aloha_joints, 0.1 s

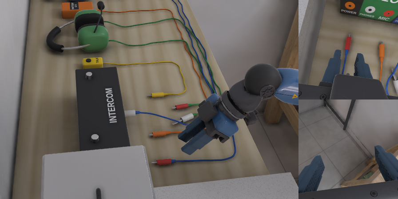R joints -24 -12 118 9 -59 140, 468 -7 127, 61 43 -67, 76 -54 35, 94. L joints 78 -4 105 -5 -61 8, 162 678 69, 5 64 -77, 100 -8 0, 28. Torso joints 780. Base. Camera -428 942 772, 71 -20 -67, -23 -97 4
[1.356, -0.078, 1.831, -0.094, -1.064, 0.147, 0.30, -0.423, -0.209, 2.067, 0.162, -1.031, 2.438, 1.00, 0.780, 0.000, 0.000, 0.000]

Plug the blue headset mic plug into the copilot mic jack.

[1.361, -0.038, 1.739, -0.094, -1.013, 0.148, 0.30, -0.425, -0.208, 2.066, 0.160, -1.031, 2.440, 1.00, 0.780, 0.000, 0.000, 0.000]
